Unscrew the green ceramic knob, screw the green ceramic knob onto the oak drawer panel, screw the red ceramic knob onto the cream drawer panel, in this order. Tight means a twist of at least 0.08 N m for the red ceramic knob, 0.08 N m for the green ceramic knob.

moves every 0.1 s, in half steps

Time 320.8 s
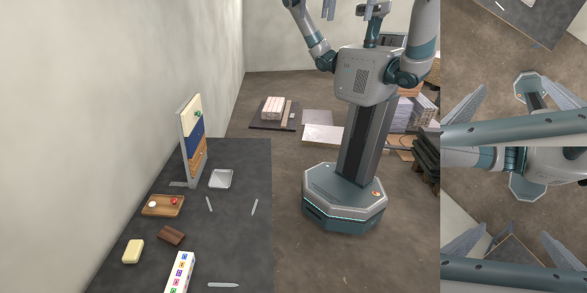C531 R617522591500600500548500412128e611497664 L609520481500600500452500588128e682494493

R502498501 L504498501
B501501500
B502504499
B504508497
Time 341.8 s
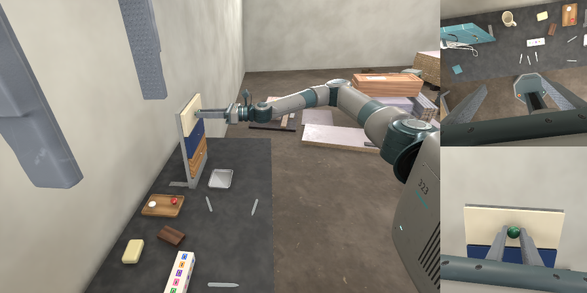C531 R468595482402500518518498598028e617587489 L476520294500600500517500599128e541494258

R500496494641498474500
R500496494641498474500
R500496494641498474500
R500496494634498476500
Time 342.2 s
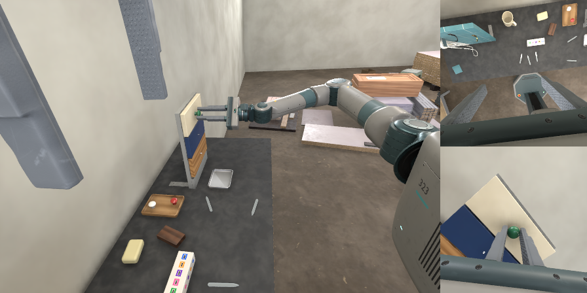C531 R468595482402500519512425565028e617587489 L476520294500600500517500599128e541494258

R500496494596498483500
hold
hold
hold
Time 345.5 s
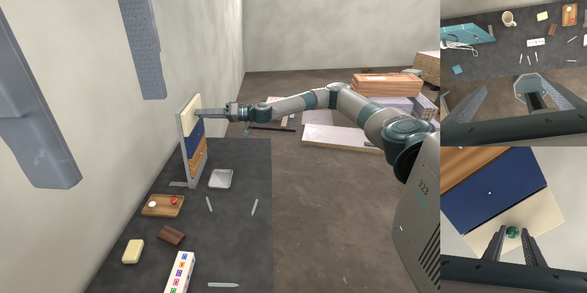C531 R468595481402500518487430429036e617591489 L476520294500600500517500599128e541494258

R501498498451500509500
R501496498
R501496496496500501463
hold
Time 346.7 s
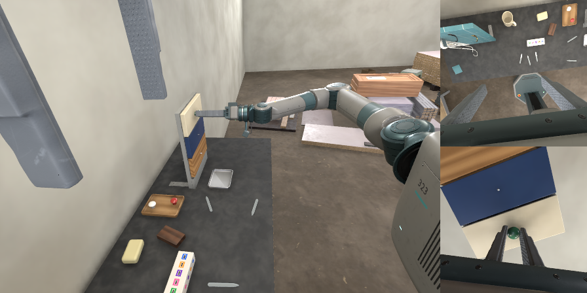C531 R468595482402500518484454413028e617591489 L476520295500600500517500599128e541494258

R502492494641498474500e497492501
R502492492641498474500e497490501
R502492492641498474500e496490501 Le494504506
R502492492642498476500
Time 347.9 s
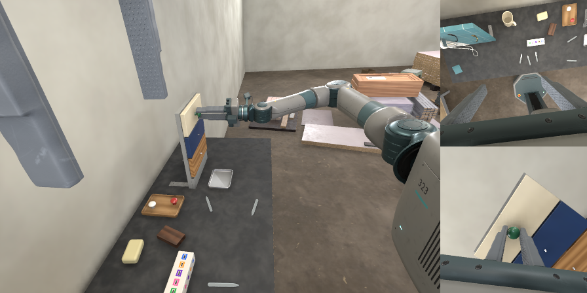C531 R468595482402500518510585551028e617588489 L476520295500600500517500599128e541494258

R501496490641498474500
R503498490641498474500
R502498492641498474500e496490501 Le494504506
R502498492639498473500
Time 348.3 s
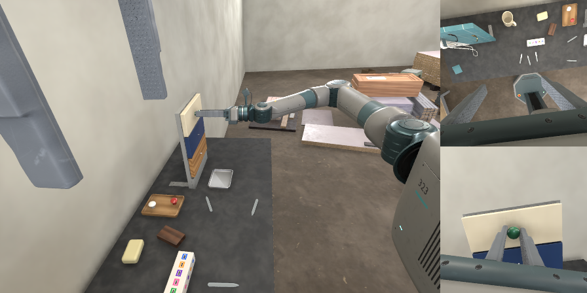C531 R468595482402500518518519596028e617588489 L476520294500600500517500599128e541494258

R502498492641498472500
R502498492641498472500
R502498492641498474500
R502498494641498474500
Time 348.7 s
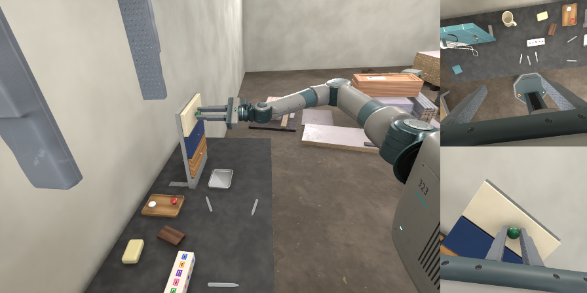C531 R468595482402500519515440579028e617587489 L476520294500600500517500599128e541494258

R502496494634498476500
R502496494596498483500
hold
R502496494518500495500
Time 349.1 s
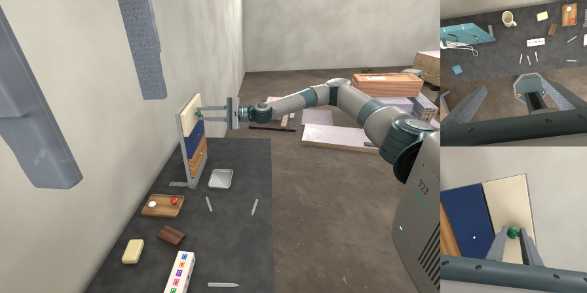C531 R468595482402500518506405531028e617586489 L476520294500600500517500599128e541494258

hold
hold
hold
hold
R502496494455498509514
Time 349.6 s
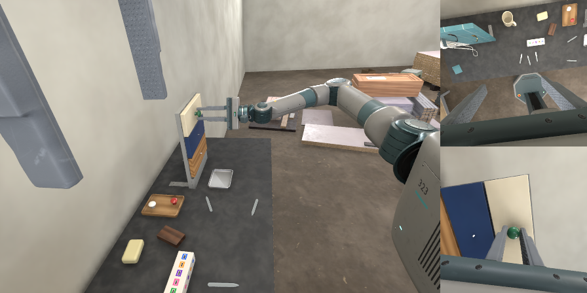C531 R468595482402500519505404528028e617586489 L476520294500600500517500599128e541494258

R502496494408498517508
R502496494375500523500
R503498499364500525500
R502498501364500525500
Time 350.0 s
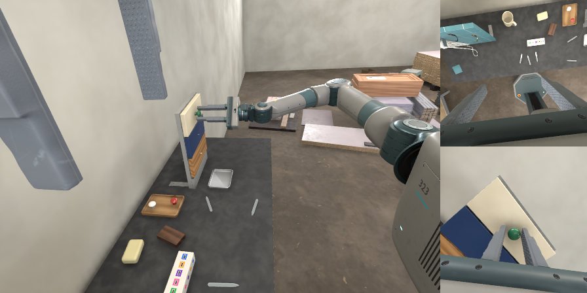C531 R468595481402500518514439578036e617587489 L476520294500600500517500599128e541494258

R502498501362500525500e497500501
R503498499362500525500
R503496497362500525500
R503498497362502525500
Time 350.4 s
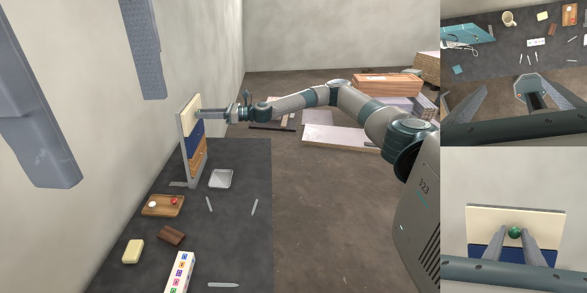C531 R468595481402501517517517597036e617587489 L476520294500600500517500599128e541494257

R503496499361502527500
R501498498361502527500
R501498496361500527500
R501496496361500527500
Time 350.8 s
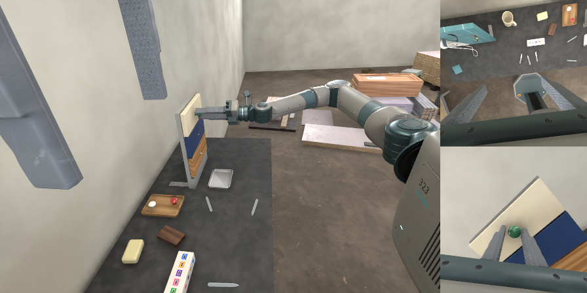C531 R468595481402500518510585553036e617588489 L476520294500600500517500599128e541494257

R503496497362500525500
R503496497362500525500e496500501 Le494504504
R503496499362500525500
R501496498361500527500
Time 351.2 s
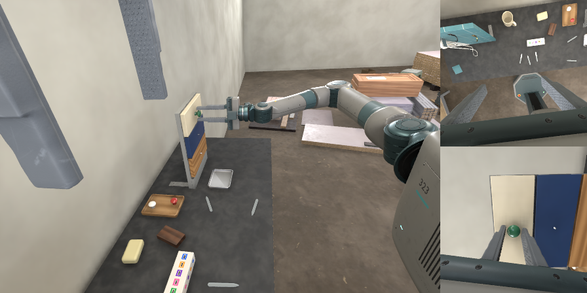C531 R468595481402500517497599484036e617589489 L476520294500600500517500599128e541494257

R501498498361500527500
R501498496362500525500
R503498497362500525500
R503496497362500525500
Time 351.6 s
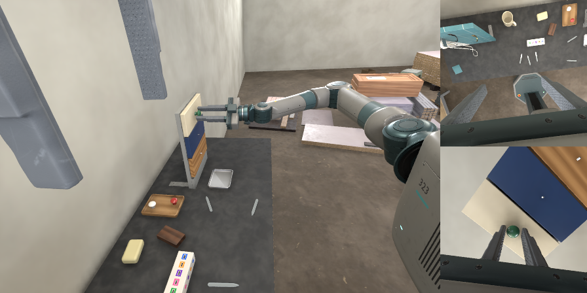C531 R468595481402500517484545412036e617590489 L476520294500600500517500599128e541494257

R503498499362500525500
R501496498361500527500e496502501
R501498498361500527500 Le495506509
R501498496362500525500
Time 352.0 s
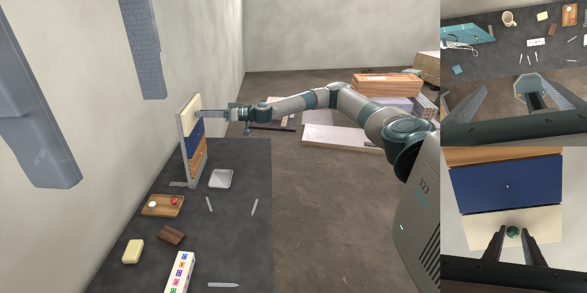C531 R468595482402500518483474405036e617590489 L476520294500600500517500599128e541494257

R503498497371500524500e496506501
R503494497408500517500
R503496499451500509500
hold
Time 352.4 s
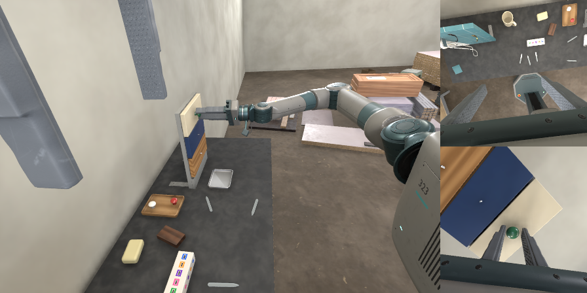C531 R468595481402500518490418444036e617591489 L476520294500600500517500599128e541494258

R501498498496500501463
hold
hold
hold
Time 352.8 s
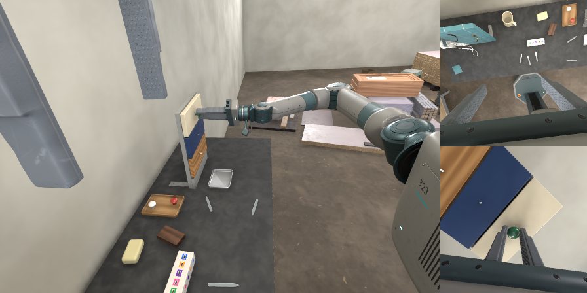C531 R468595482402500518490416446028e617591489 L476520295500600500517500599128e541494258

R501494496508500501500
R501494496546500494500
R501494496589500485500
R502494494621500478500
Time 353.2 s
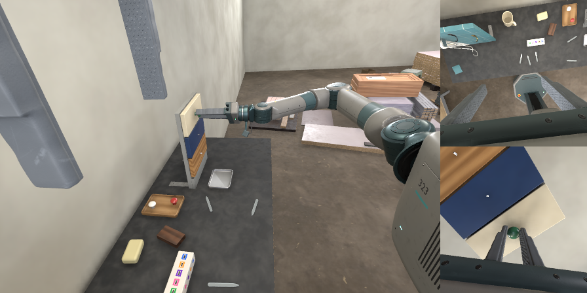C531 R468595482402500518485438423028e617591489 L476520295500600500517500599128e541494258

R502494494634500476500
R502494494638498475500
R502494494640498476500
R502492494640498476500
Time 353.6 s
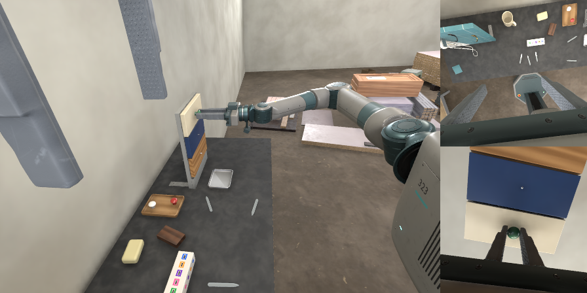C531 R468595482402500518482504402028e617590489 L476520295500600500517500599128e541494258

R502492494638498475500e496490501 Le494504506
R501492492638498475500
R501494492641498474500
R501494492641498474500
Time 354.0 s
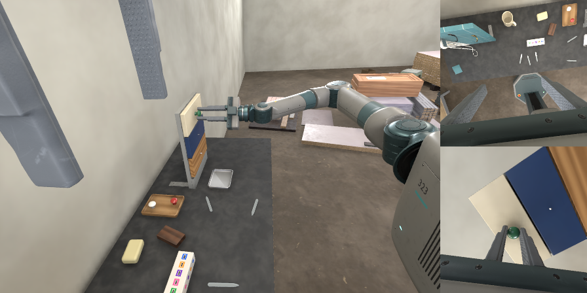C531 R468595482402500519488577437028e617589489 L476520295500600500517500599128e541494258

R501494492641498474500
R501494492639498473500
R501494492639498473500
R501496492639498473500
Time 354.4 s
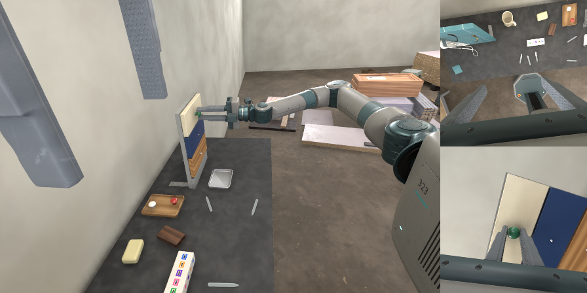C531 R468595482402500519504597524028e617589489 L476520295500600500517500599128e541494258

R501496492639498473500
R501496492639498473500
R501496492639498473500
R501496492639498473500
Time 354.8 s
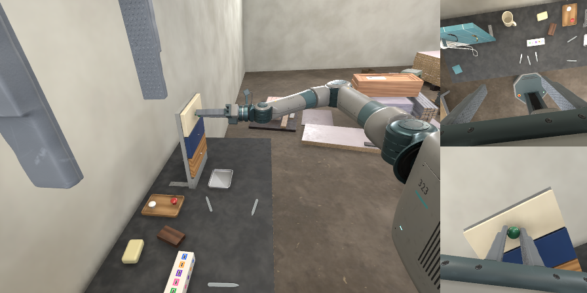C531 R468595482402500518515556581028e617588489 L476520294500600500517500599128e541494258

R501498492639498473500e496490501 Le496502507
R501498492639498473500
R501498492639498473500
R500498494639498473500
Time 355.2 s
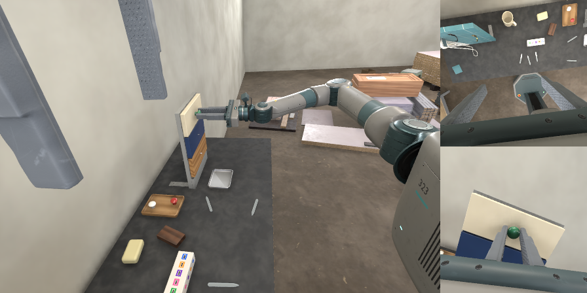C531 R468595482402500518517467593028e617587489 L476520294500600500517500599128e541494258

R502498494639498473500
R502496494639498473500
R502496494632500475500
R502496494594498482500
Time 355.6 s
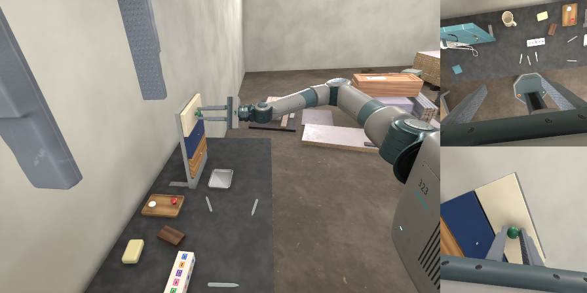C531 R468595482402500519508409541028e617586489 L476520294500600500517500599128e541494258

R502496494551498491500
hold
hold
hold
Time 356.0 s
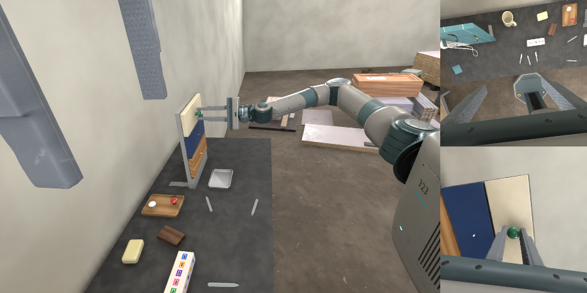C531 R468595482402500518505404528028e617586489 L476520294500600500517500599128e541494258

hold
R502496494453500508515
R502496494408500517508
R501496496374500525500
R503498499366500526500
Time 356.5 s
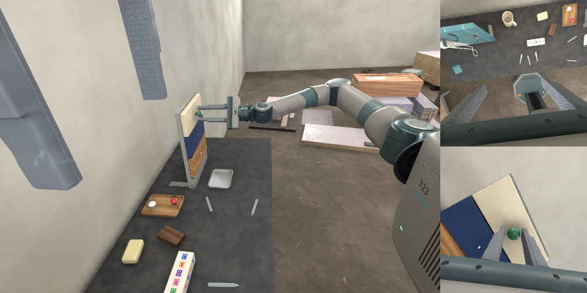C531 R468595481402500518511424564036e617587489 L476520294500600500517500599128e541494258

R502498501362500525500
R503498499362500525500e497500501
R503498499362500525500
R501496496361500527500
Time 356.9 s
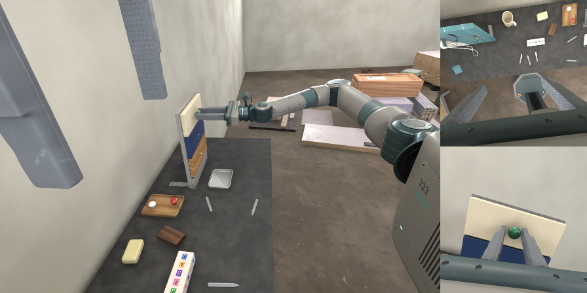C531 R468595481402501518518496598036e617587489 L476520294500600500517500599128e541494258

R501498496361500527500
R501498498361500527500
R503498499362500525500
R503496499362500525500
